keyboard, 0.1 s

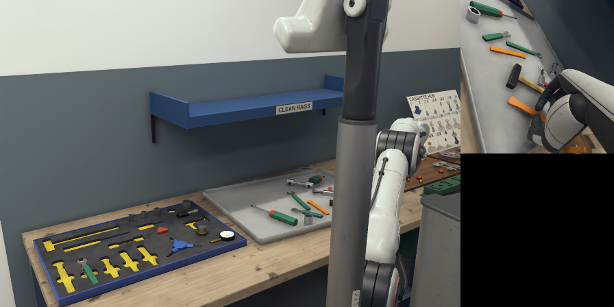R 473 597 1439, 3 99 15, -90 -4 44, 1, tips 24 50 155, 26 81 157, 9 64 90, -14 59 81, -31 59 74. Base. Camera 1436, 0 29 96, 100 1 0

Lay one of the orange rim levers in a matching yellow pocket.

> a2 r9 s4 e1 x1 ring 0 2 -1
